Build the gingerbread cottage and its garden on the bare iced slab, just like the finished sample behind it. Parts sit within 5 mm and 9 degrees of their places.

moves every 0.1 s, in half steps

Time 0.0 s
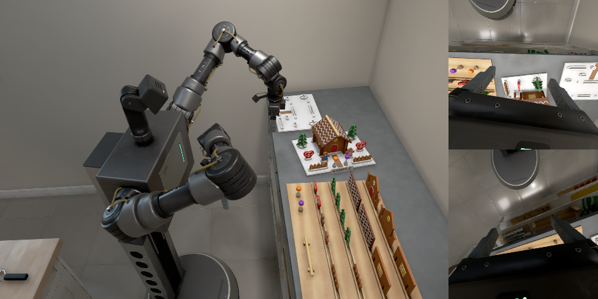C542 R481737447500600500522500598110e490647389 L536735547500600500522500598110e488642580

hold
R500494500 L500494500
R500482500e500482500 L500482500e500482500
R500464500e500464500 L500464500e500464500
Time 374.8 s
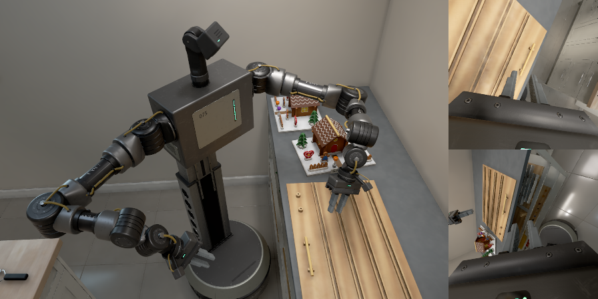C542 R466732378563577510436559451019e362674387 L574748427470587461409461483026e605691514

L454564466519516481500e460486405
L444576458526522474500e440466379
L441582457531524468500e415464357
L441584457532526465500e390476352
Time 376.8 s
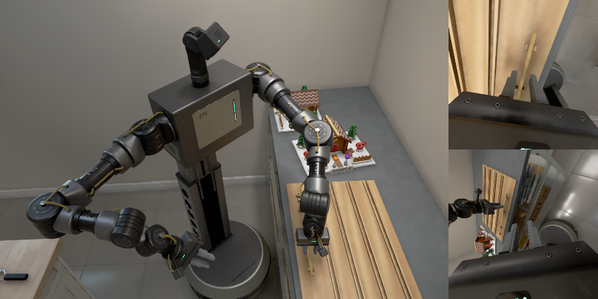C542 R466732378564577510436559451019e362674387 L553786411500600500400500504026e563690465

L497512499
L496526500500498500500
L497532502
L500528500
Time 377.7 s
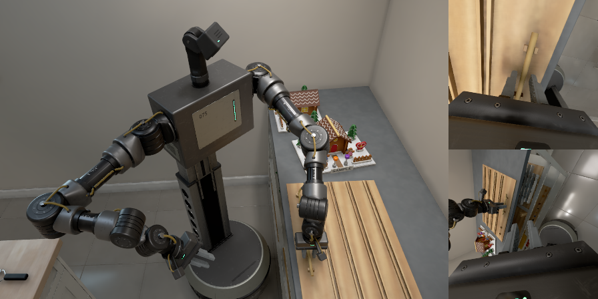C542 R466732378564577510436559451019e362674387 L552792411500600500400500503026e560695465

hold
hold
hold
L501500502500500500497
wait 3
L500486500
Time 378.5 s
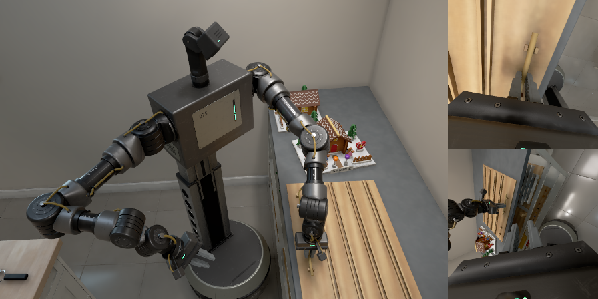C542 R466732378564577510436559451019e362674387 L552792411500600500400500503010e560695465

L500468500
L500444500
L499426503
L500406500e524428504
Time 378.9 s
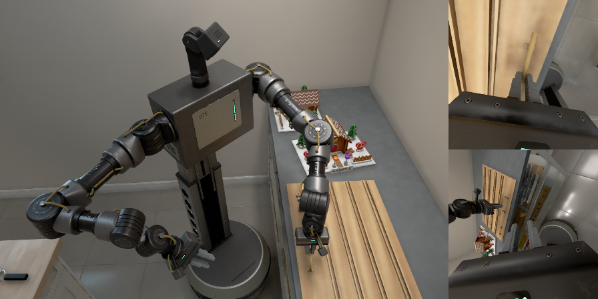C542 R466732378564577510436560451019e362674387 L552782411500600500400500503009e564688465

L500396500e518412502
L500392500500500500500e514402503
R500500500 L499396503e512410507
L499404503e504416507
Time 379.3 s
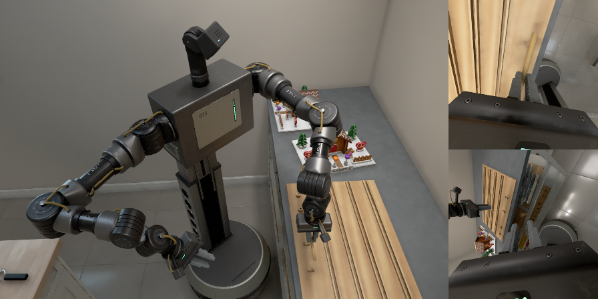C542 R466732378564577510436560451019e362674387 L552761411500600500400500503009e568670466

L500414500e501424509
L502434499
L501454502
L500476500
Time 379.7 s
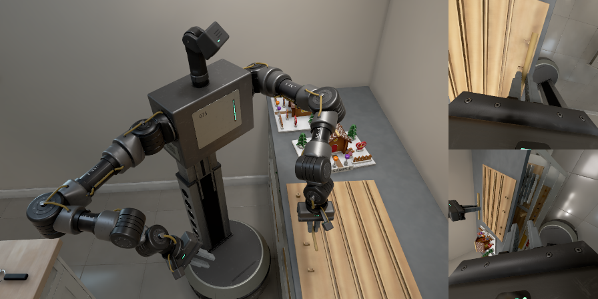C542 R466732378564577510436559451019e362674387 L552747411500600500400500503009e568658467

hold
L500500500
hold
hold
B500500501
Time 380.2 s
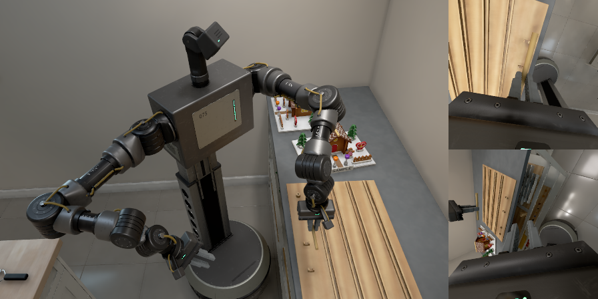C542 R466732378564577510436559451019e362674387 L552746411500600500400500503009e567658468

B500500507
B500500516
B500500525
L504500502 B500500533
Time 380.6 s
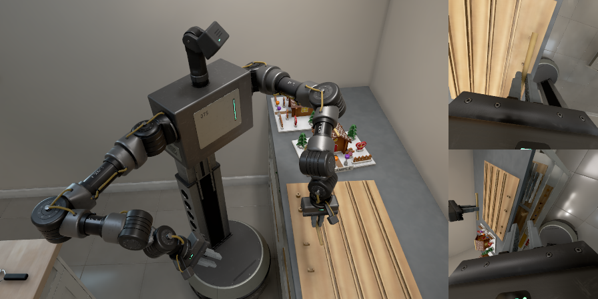C542 R471732379563576513438560449019e367674383 L556746415500600500400500499009e569658472

L505500504 B500500541
R504498502 B500500548
B500500554
B500500562
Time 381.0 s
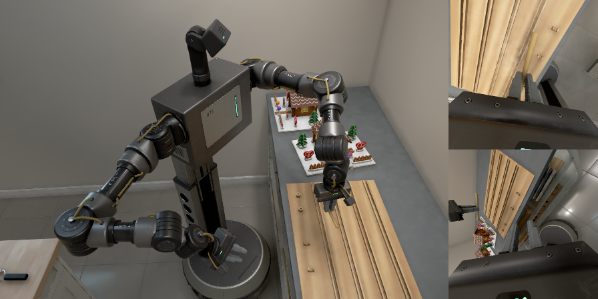C542 R494732383560577523447560440019e387674372 L572746433500600500401500483009e575658488

R501500502 L501500502 B500500567
B500500572
R502500503 B500500575
B500500579
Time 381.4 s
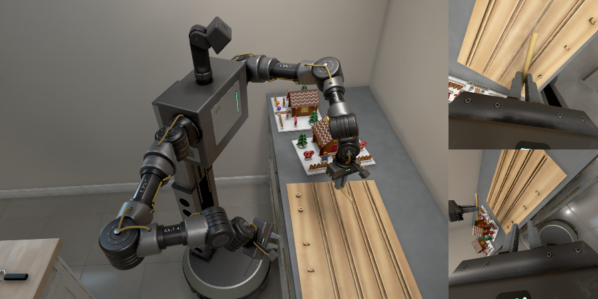C542 R523732394554577535461560430019e419674361 L588746460500600500407500462009e579658514

B500500583
L499500503 B500500583
B500500584
B500500586
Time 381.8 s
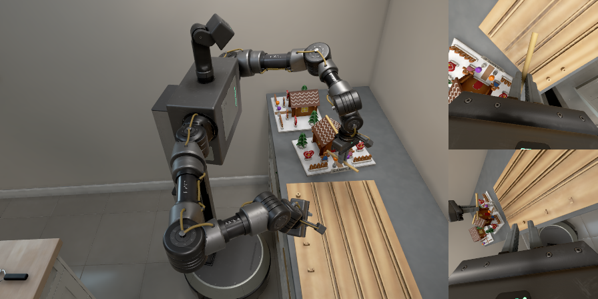C542 R551732415544577547480560422019e459674357 L599746494500600500419500441009e577658544

B500500585
R501498502 B500500582
B500500580
B500500577
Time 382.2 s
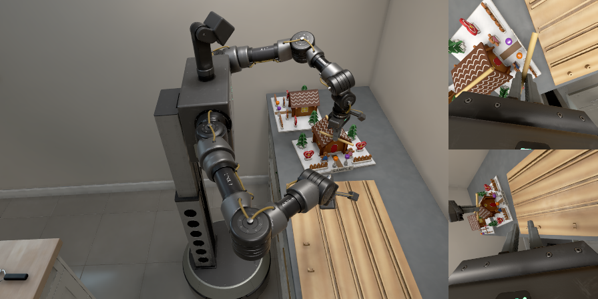C542 R574732441531577556499559420019e498674363 L601746529500600500436500423009e567658573

R497500499 B500500572
B500500567
B500500562
B500500555
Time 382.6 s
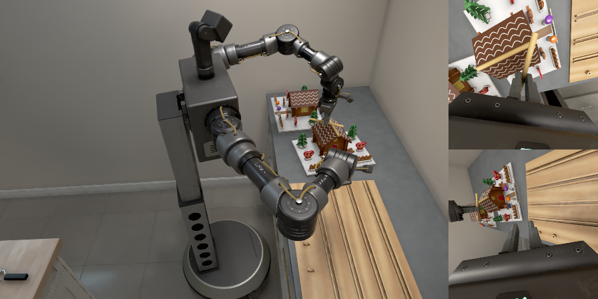C542 R586732462521577561513559421019e529674374 L597746554500600500450500413009e554658594

L499498498 B500500549
B500500541
R498500497 L501498497 B500500533
B500500525
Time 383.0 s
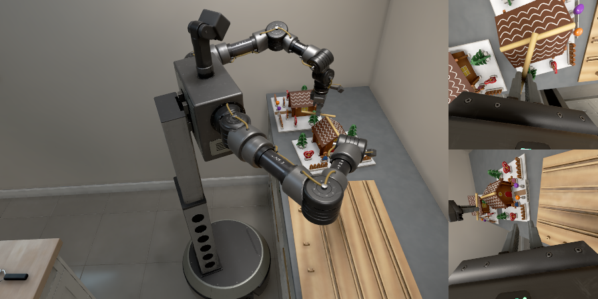C542 R592732480513577563523559423019e547674385 L591746572500600500462500407009e544658606

B500500516
R500498496 L500500496 B500500508
hold
hold
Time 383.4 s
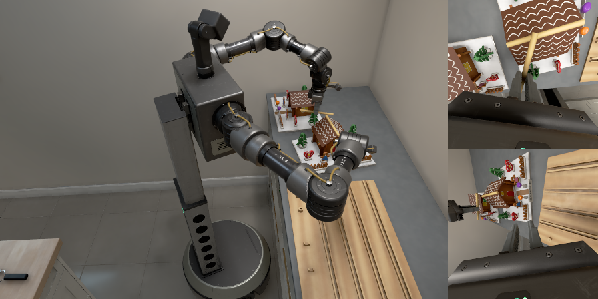C542 R593732483511577563525559424019e550674387 L590746575500600500464500407009e541658608

hold
hold
R499500503
hold
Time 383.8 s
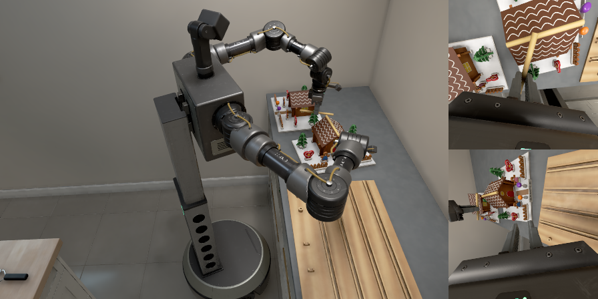C542 R593732483511577563525559424019e550674387 L590746575500600500464500407009e542658608

hold
hold
L499500517500498500500
L498500537500496500500
L499502568500492500500
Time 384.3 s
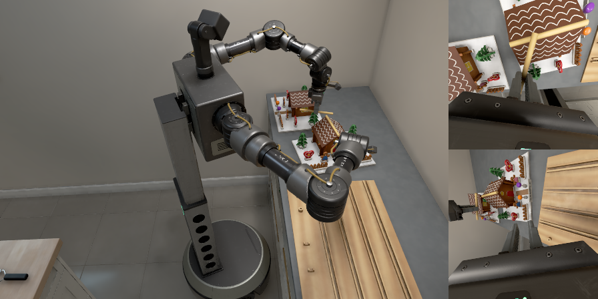C542 R593732482511577563525560424019e550674387 L590746578500600500465500406009e541658610

L497502590500488500500
L496504608500484500500
L497504616500480500500
L497504616500478500500
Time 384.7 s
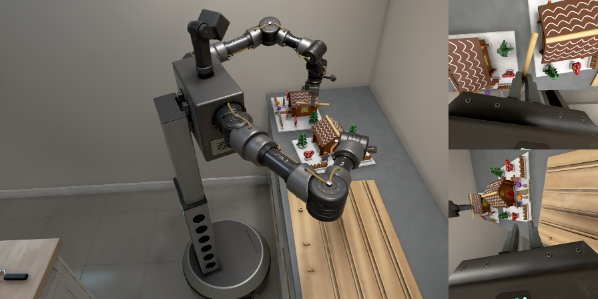C542 R593732483511577563525559424019e550674387 L589747598500600500475500403009e537658623

L495502618500478500500
L495502618500478500500
L496504619500478500500
L498504618500478500500
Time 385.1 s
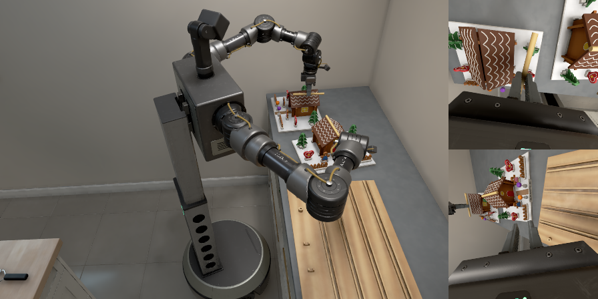C542 R593732483511577563525560424019e550674387 L588748621500600499490499400009e531660634

L497504616503480501500
L498510597502486499500
L499518575502492499500
L499530546500496500500
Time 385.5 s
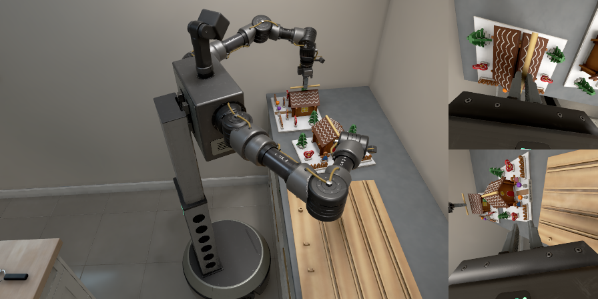C542 R593732483511577563525559424019e550674387 L588750641500600500501500400009e529662639

L500534522
L500524507
L501510502
hold
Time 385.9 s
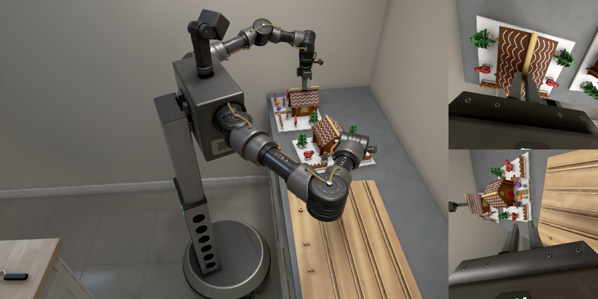C542 R593732483511577563525559424019e550674387 L588755644500600500502500400009e529666639

hold
hold
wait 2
L499498503
hold
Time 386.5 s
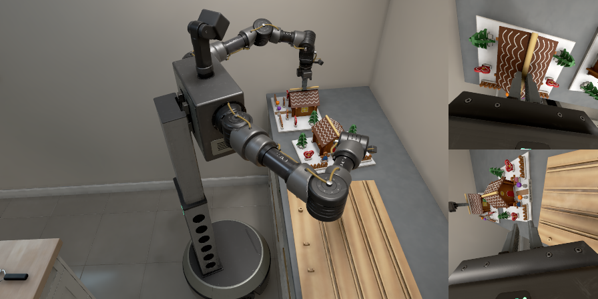C542 R593732483511577563525559424019e550674387 L588755644500600500502500400009e529666639

hold
hold
hold
L499504498500498500500
L498506497
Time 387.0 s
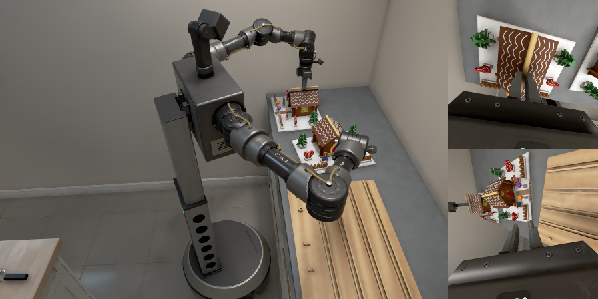C542 R593732483511577563525559424019e550674387 L588755644500600500502500400009e529666639

L499510498
L500510500
L500512500
L500510500
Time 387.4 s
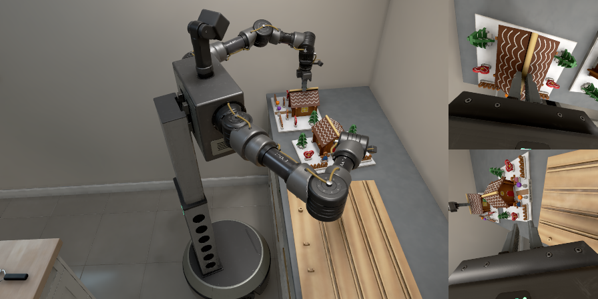C542 R593732483511577563525559424019e550674387 L588756644500600500502500400009e529667639

L500512500
L498510501
L498508501
L500500500
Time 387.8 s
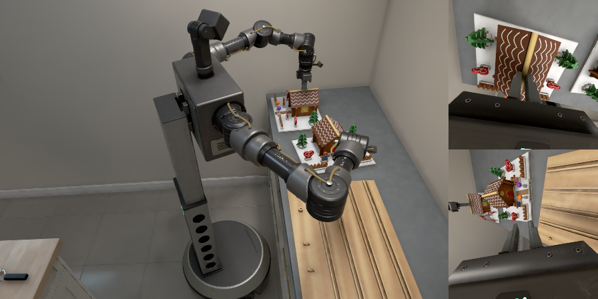C542 R593732483511577563525560424019e550674387 L588758644500600500503500400009e529668639

hold
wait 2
L498500501
hold
L498500501500500500517
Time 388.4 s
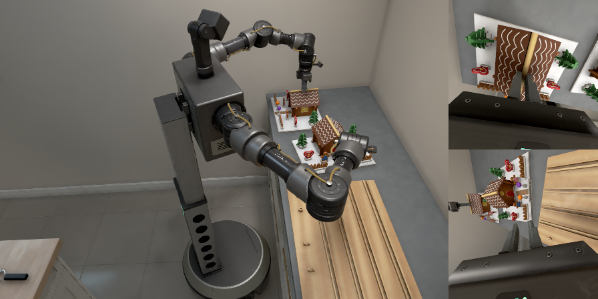C542 R593732483511577563525559424019e550674387 L587758644500600500502500400009e529668639

hold
hold
hold
L500494500
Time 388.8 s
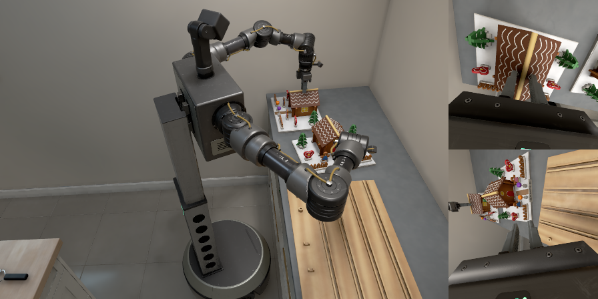C542 R593732483511577563525559424019e550674387 L587758644500600500502500400026e529668639

L499478498
L494458494
L481436481
L464422466
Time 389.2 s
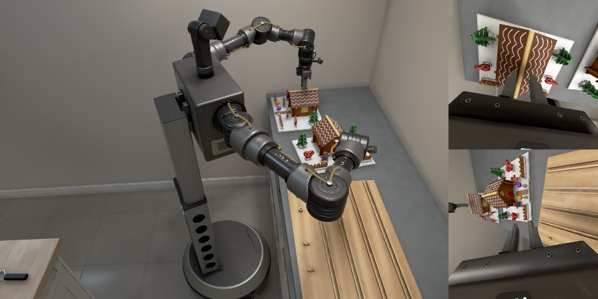C542 R593732483511577563525560424019e550674387 L586751642500600500502500400026e527663641

L444418450e456424538
L433422441e452420533
L431428438e455420522
L437436443e462436515
